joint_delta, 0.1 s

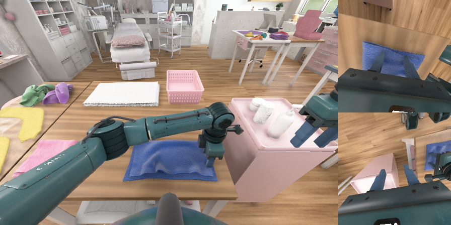R joints 138 82 -119 126 -74 101 -136, 320 -342 1011, 0 0 -100, 0 100 0, 50. L joints 68 -11 -81 72 67 -94 169, 396 -145 818, -1 -2 -100, -100 3 1, 50. Torso joints 340. Base. Head 0 40. Camera 114 0 1278, 77 0 -64, 0 -100 0

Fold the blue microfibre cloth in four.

R500500500499500500499500 L497499500494502502495490 B500500500
